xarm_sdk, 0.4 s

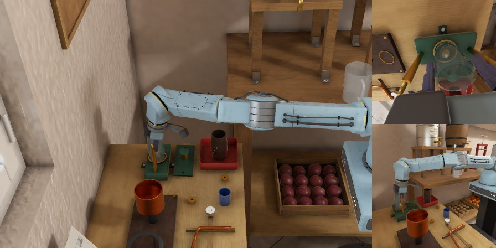R 809 -77 111, 17 2 -99, 12 -99 0, 67. Camera 544 1181 1224, 10 -78 -62, -100 -7 -6
arm.set_servo_cartesian([809.4, -77.4, 111.0, -179.9, -9.6, 7.0])
arm.set_gripper_position(792)

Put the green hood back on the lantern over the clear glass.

arm.set_servo_cartesian([806.4, -73.3, 153.1, -179.9, -9.6, 6.7])
